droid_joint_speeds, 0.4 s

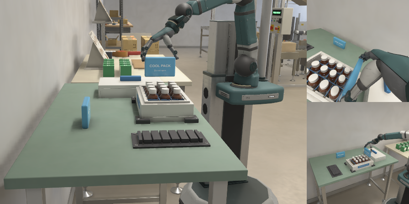R joints 74 3 106 29 33, 237 -512 195, 35 -6 -93, -17 -99 0, 96, tips 16 -25 117, 22 113 120, 5 112 123. Torso joints 492. Base. Camera 1629 -946 393, -93 27 -26, 28 96 2

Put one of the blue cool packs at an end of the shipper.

[0.00, 0.00, 0.00, 0.00, 0.00, 0.00, 0.000, 0.000, 0.000, 0.001, -0.003, 0.000, 0.000, 0.000, 0.000, 0.000, 0.000, 0.000, 0.006]
